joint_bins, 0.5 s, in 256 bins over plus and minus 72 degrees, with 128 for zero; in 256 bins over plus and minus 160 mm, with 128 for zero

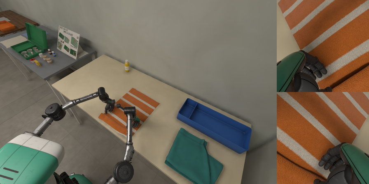R joints 107 18 -67 58 70 -99 33, 667 -101 842, -46 -2 -89, 88 4 -47, 28, tips 15 25 124, 21 68 125, 4 69 125, -12 69 122, -28 71 109. L joints 113 22 -78 60 80 -95 37, 666 122 841, -47 -1 -88, -88 -1 47, 29, tips 15 -25 124, 21 -69 125, 4 -69 125, -13 -69 122, -27 -71 109. Torso joints 89. Base. Camera 304 -437 1761, 55 39 -74, 59 -80 1

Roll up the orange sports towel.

127 132 129 136 127 129 131 86 128 125 128 128 130 128 128 130 128 128 131 128 128 130 128 128 132 129 137 126 130 131 87 128 130 128 128 125 128 128 126 128 128 126 128 128 126 128 128 128 128 128
